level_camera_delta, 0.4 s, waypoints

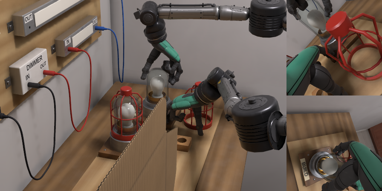R 44 584 1298, -29 95 -12, 88 31 37, 87, tips 15 -5 124, 24 98 125, 7 97 125, -10 41 59, -22 41 53. L 119 700 1200, -7 100 4, 83 8 -56, 96, tips 15 12 123, 23 -106 124, 6 -107 126, -10 -41 67, -21 -39 60. Base. Camera 736, 0 45 90, 100 1 0

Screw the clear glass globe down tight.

R498501501500482500501t501500500i500501500m500501500r500500506l500499505 L500508498498499496500t500500500i499500500m500508502r500501500l501500500 B500500500
